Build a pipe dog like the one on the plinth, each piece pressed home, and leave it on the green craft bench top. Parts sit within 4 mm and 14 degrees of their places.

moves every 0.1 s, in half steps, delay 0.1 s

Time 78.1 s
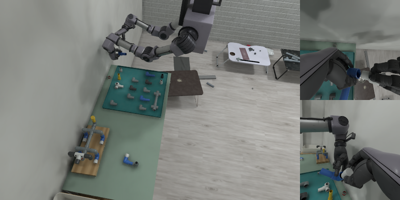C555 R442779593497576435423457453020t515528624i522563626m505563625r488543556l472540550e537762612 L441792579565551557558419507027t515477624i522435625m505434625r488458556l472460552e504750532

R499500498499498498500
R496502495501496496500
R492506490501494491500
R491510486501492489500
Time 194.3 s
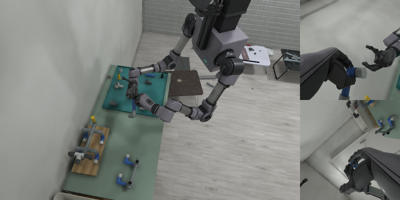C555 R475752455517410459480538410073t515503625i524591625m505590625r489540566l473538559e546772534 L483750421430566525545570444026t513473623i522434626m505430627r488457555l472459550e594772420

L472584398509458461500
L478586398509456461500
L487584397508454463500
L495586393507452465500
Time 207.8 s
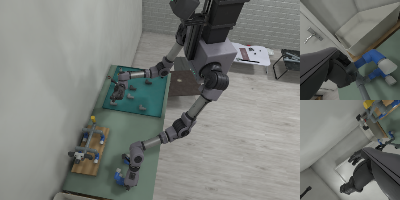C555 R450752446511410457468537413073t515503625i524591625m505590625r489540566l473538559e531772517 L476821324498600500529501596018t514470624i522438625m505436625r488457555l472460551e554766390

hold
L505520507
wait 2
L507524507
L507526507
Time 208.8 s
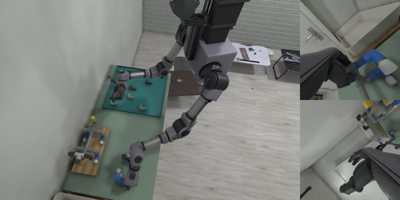C555 R450752446511410457468537413073t515503625i524591625m505590625r489540566l473538559e531772517 L476822324498600499528501596018t514471624i522438625m505436625r488457555l472460551e555766390

L508530510
L508528510
L508524510
L507518507502502498500
L503510507502504498500
L501504504500504498500
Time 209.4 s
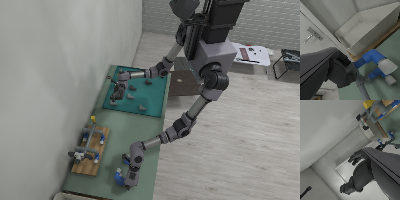C555 R450752446511410457468537413073t515503625i524591625m505590625r489540566l473538559e531772517 L476821324498600500529500596018t514471624i522438625m505436625r488457555l472460551e555766390

L499500504500504498500
hold
L500500500t507452472m500525487
L500500500
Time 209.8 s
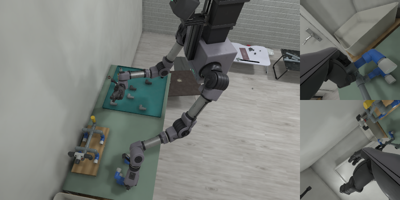C555 R450752447511410457468537413073t515503625i524591625m505590625r489540566l473538559e531772517 L476821325499600500531500595018t515471624i522438625m505436625r488457555l472460551e555766390

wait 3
R500500500 Lt503473490i499514495m500514494
Lt500499500i500501500m500501500
Lt500501500i500499500m500499500
hold
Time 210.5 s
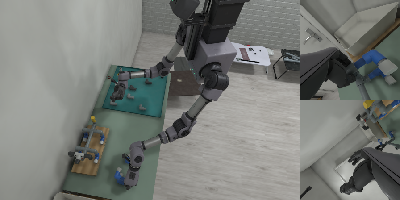C555 R450752447511410457468537413073t515503625i524591625m505590625r489540566l473538559e531772517 L476821324499600500531500595020t514472624i522437626m505436625r488457555l472460551e555766390

Lt500500499i500499500m500499500
L500500500
L500496500t500504500i500496500m500496500
L500488500t501507500i501492499m500491499r500502505l500501504
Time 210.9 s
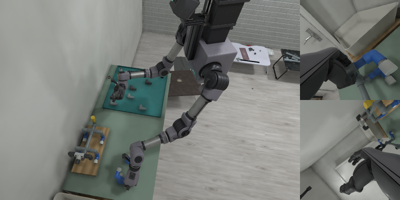C555 R450752447511410457468537413073t515503625i524591625m505590625r489540566l473538559e531772517 L476821324499600500531500595024t514474624i522435626m505434626r488457555l472460551e555766390

L500466500t501509500i501489499m500488499r500503506l501503505
L500446498t501509500i501489500m500488500r500501506l501502506
L500444498m500493500r500501506l500501505
L500458500m500498500r500501505l500500504
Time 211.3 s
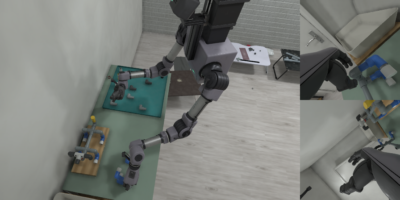C555 R450752447511410457468538413073t515503625i524591625m505590625r489540566l473538559e531772517 L476813324499600500531500595046t515483624i523423625m505421625r488459561l473462556e556766389

L500480502m500502500
L500492500
hold
L500500500
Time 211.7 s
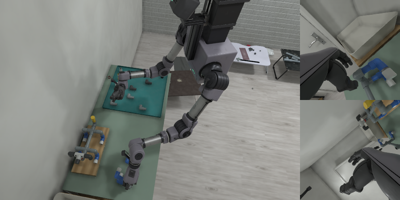C555 R450752447511410457468538413073t515503625i524591625m505590625r489540566l473538559e531772517 L477809324499600500531500595049t515485624i523421626m505421625r489460566l473462559e556766388

L500500502t500501500i500498499m500498500
L500498512500506500500t500503500i500497499m500497500
L501494525502514498500i500497500
L506488546505524497500
L508486567505534495500
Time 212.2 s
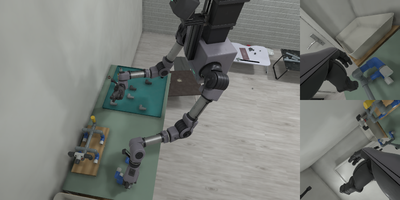C555 R450752447511410457468537413073t515503625i524591625m505590625r489540566l473538559e531772517 L477808327500600501536499593053t515487624i524419625m505419625r489460566l473462559e557767389

L514492590505546495500
L518500609505556495500
L522514622505562497500
L523526626502562498500
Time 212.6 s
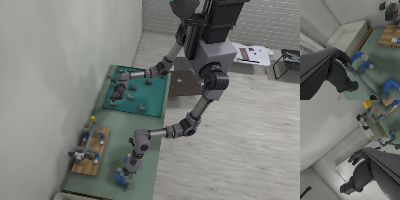C555 R450752447511410457468537413073t515503625i524591625m505590625r489540566l473538559e531772517 L480806349505600503568495573055t515488624i524418625m505419625r489460566l473462559e569774399

L524536622502560502500
L525542619501556504500
L524534600501546506500
L521524581499536508500
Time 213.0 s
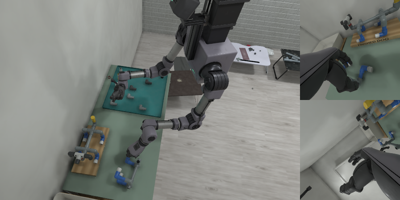C555 R450752447511410457468537413073t515503625i524591625m505590625r489540566l473538559e531772517 L484813372504600501591495542055t515488624i524418625m505419625r489460566l473462559e578779411

L514514554499524506500
L510510532499516504500
L503504515
hold
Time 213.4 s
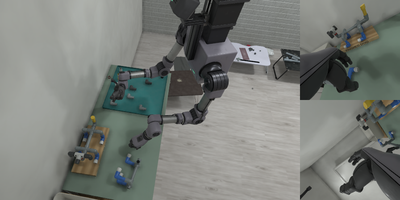C555 R450752447511410457468537413073t515503625i524591625m505590625r489540566l473538559e531772517 L488816385500600499597500523055t515488624i524418625m505419625r489460566l473462559e585780420

L500500500
hold
hold
B501496495
B503491486
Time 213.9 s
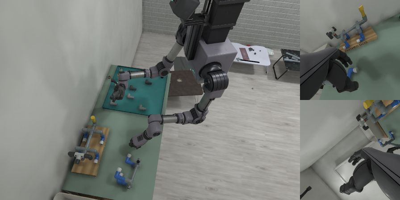C555 R450752447511410457468537413073t515503625i524591625m505590625r489540566l473538559e531772517 L488816385500600499598500522055t515488624i524418625m505419625r489460566l473462559e585780421

B506484475
B509478465
B511472455
B513467447
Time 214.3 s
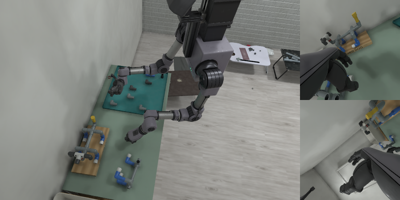C555 R444752465508410456461537416073t515503625i524591625m505590625r489540566l473538559e530772531 L476816400500600499599500514055t515488624i524418625m505419625r489460566l473462559e574780429

B514462438
B515458432
B516455428
B517453425
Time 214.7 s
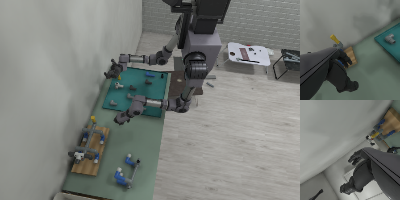C555 R434752508499410456446538425073t515503625i524591625m505590625r489540566l473538559e531772557 L454816439500600500600500495055t515488624i524418625m505419625r489460566l473462559e555780449

B518450420
B518450420
B518450421
B517451421
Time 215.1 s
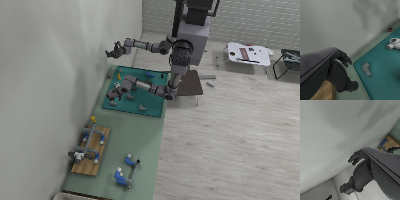C555 R433752556490411456431538438073t515503625i524591625m505590625r489540566l473538559e537772581 L438816484500600500597500475055t515488624i524418625m505419625r489460566l473462559e541780470

B516453424
R501502497 B516455427
B515460436
B514464441
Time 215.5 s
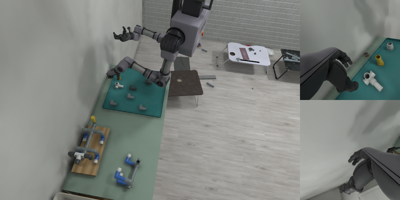C555 R444752608481411460419538455073t515503625i524591625m505590625r489540566l473538559e551772608 L433816537500600500588500453055t515488624i524418625m505419625r489460566l473462559e529780500

B512469450
B510473457
B508480468
B505487478
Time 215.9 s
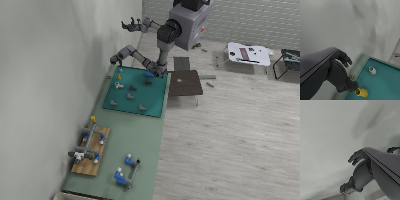C555 R458752642474411463413538468073t515503625i524591625m505590625r489540566l473538559e564772625 L436816573500600500580500440055t515488624i524418625m505419625r489460566l473462559e525780522

B503493488
hold
hold
hold
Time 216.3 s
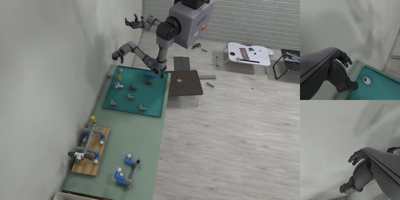C555 R463752650473410465412538472073t515503625i524591625m505590625r489540566l473538559e568772629 L438816583500600500577500436055t515488624i524418625m505419625r489460566l473462559e525780528

L500514500
L500528503
L500540503
L501546501
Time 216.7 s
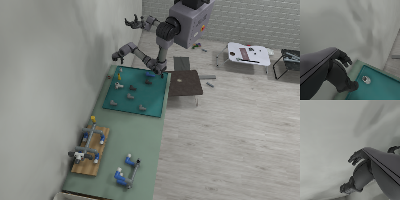C555 R463752650473410465412538472073t515503625i524591625m505590625r489540566l473538559e568772629 L437819583500600500577500436055t515488624i524418625m505419625r489460566l473462559e525780527

L501544501
L501534501
L501518501
hold
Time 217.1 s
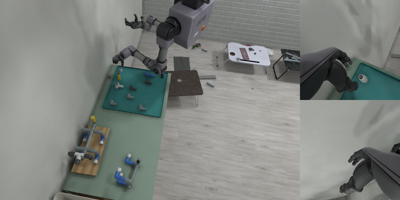C555 R463752650473410465412537472073t515503625i524591625m505590625r489540566l473538559e568772629 L438829583500600500577500436055t515488624i524418625m505419625r489460566l473462559e526780527

hold
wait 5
L501506501t500495500i500503500m500503500
L504516502501502499500t500494500i500505500m500505500
L505530503
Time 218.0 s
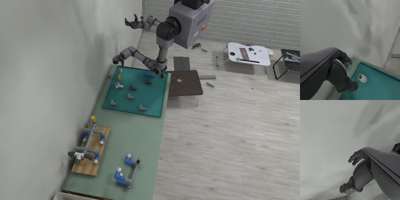C555 R463752650473410465412537472073t515503625i524591625m505590625r489540566l473538559e568772629 L438829583500600500577500436054t515488624i524418626m505419625r489460566l473462559e526780528

L506540500t500496500i500505500m500504500
L506544500t500497500i500505500m500504500
L504544502t500497500i500505500m500504500
L501536501t500497500i499505500m500504500
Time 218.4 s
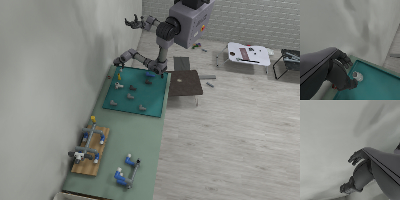C555 R463752650473410465412538472073t515503625i524591625m505590625r489540566l473538559e568772629 L439837584500600500577500436042t515482624i523425626m505425625r489460566l473462559e526780528

L500522500t500497500i499505500m500504500
L500510500t500496500i499506500m500504500
L500504500i499506500m500504500
Lt500496500i499506500m500504500
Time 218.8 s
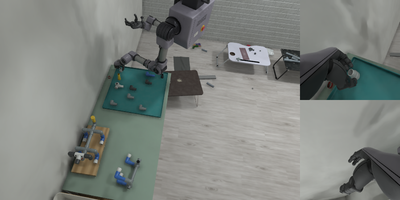C555 R463752650473410465412537472073t515503625i524591625m505590625r489540566l473538559e568772629 L439843584500600500577500436031t515477624i522432626m505430625r489460566l473462559e526780528

Lt500496500i499506499m500504500
Lt500496500i499506499m500504500
Lt500496500i499505500m500504500
Lt500496500m500504500
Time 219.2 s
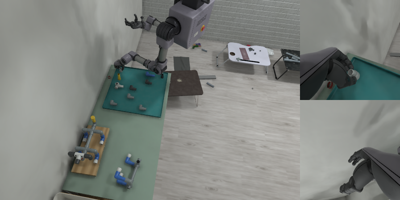C555 R463752650473410465412537472073t515503625i524591625m505590625r489540566l473538559e568772629 L439843584500600500577500436022t515474624i522439625m505435625r489460566l473462559e526780528

Lt500496500i500504500m500504500
L500494500t500501500i500501500m500504500
L500484500m500504500
L500464500m500504501
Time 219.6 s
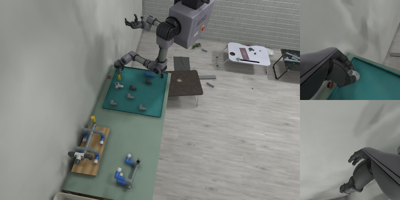C555 R463752650473410465412538472073t515503625i524591625m505590625r489540566l473538559e568772629 L439842584500600500577500436016t515472625i521441626m505439625r489460566l473462559e526780528

L499446501m500505500
L499434501m500505500
L500436500t501491498i500504499m500503498
L501450499t501485497i499507498m500504497r500500497l500500497
